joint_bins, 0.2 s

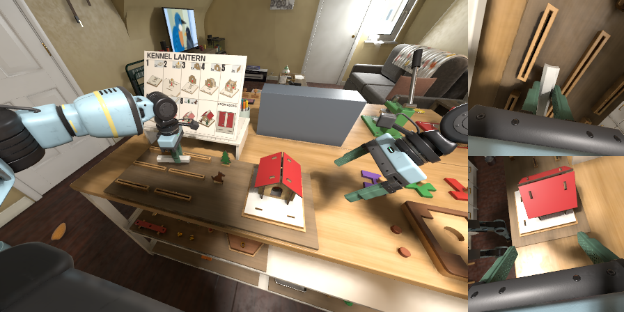R joints 127 53 -93 97 121 -68 -50, 537 -188 956, 0 57 -82, 100 -1 -1, 110. L joints 125 49 -101 82 94 -82 -43, 588 345 857, 1 0 -100, -97 -24 -1, 23. Torso joints 357. Base. Head 15 42. Camera 212 22 1265, 72 19 -67, 26 -97 0

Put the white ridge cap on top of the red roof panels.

128 128 128 128 128 128 128 255 130 128 126 128 129 128 128 0 128 128 128 128 128 128
